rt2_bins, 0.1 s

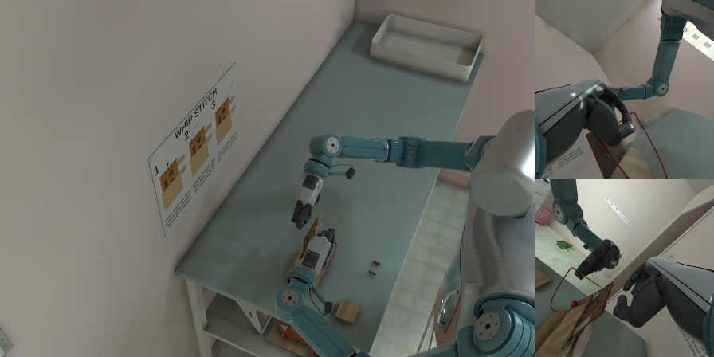R 524 -81 188, 8 43 -90, 15 89 44, 4, tips 17 33 106, 18 61 108, 7 43 74. L 442 -73 168, -20 -85 -49, 5 49 -87, 0, tips 19 -39 106, 19 -51 108, 7 -45 63. Base. Camera 351 828 1339, 19 -66 -72, -96 -27 0

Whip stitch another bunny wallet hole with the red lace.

0 128 128 126 143 127 128 244 128 128 128 128 128 128 128 128 128 128 128 128 128 128 128 254 128 128 128 128 128 128 128 128 128 128 128 128
